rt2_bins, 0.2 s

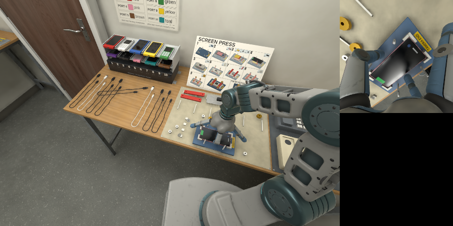R 398 -7 41, -1 0 -100, -98 18 1, 74, tips 0 -51 159, 124 0 138, 0 42 158, -124 0 138. Base. Camera 14 173 692, 59 8 -80, 13 -99 0

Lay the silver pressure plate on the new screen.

0 128 128 143 128 128 128 151 128 137 127 128 128 128 128 128 128 128 128 128 128 128 128
